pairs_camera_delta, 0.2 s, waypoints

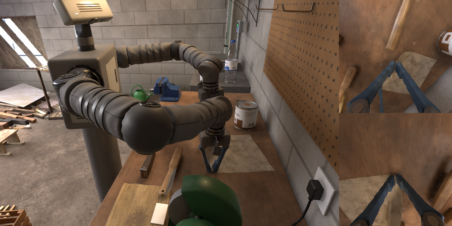R 161 207 801, 4 87 49, -100 6 -3, 5. L 187 48 942, 10 91 41, 98 -15 10, 1. Camera 562, -4 -89 -45

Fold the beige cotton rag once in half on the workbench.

R: position x=+10 y=+2 z=+1 rotation rx=-0.1 ry=-0.4 rz=-0.4 grip=-5 | L: position x=+0 y=+0 z=+0 grip=+1
